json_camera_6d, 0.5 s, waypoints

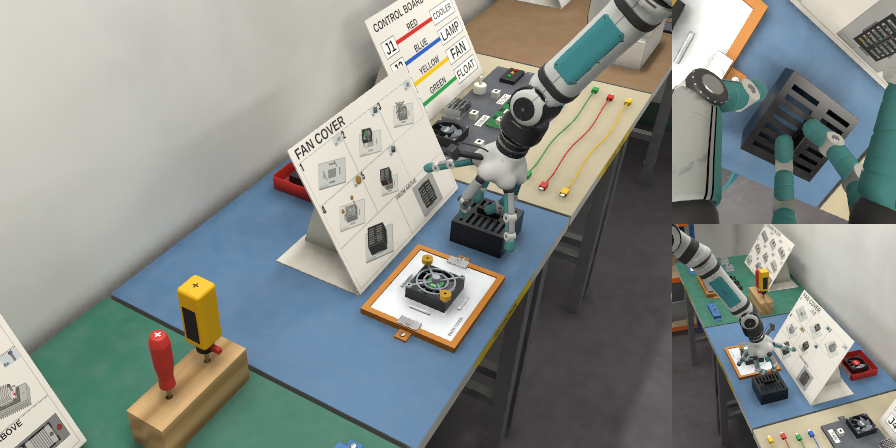R 273 -36 1428, -26 67 69, 75 -31 58, 43, tips 0 -36 147, 113 -37 129, 15 21 147, -15 21 147, -112 -36 130. Base. Camera 922, -1 -80 -59
{"arm": {"position": [0.273, -0.036, 1.428], "rotation": [-0.607, -0.674, 0.421, 0.750, -0.311, 0.584], "gripper": 0.043, "thumb": [0.000, -0.036, 0.147], "index": [0.113, -0.037, 0.129], "middle": [0.015, 0.021, 0.147], "ring": [-0.015, 0.021, 0.147], "little": [-0.112, -0.036, 0.130]}, "base": [0.000, 0.000, 0.000]}

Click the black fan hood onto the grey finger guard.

{"arm": {"position": [0.307, -0.061, 1.451], "rotation": [-0.801, -0.543, 0.251, 0.538, -0.471, 0.700], "gripper": 0.027, "thumb": [0.000, -0.023, 0.146], "index": [0.113, -0.037, 0.129], "middle": [0.013, 0.018, 0.147], "ring": [-0.012, 0.018, 0.146], "little": [-0.112, -0.036, 0.130]}, "base": [0.000, 0.000, 0.000]}
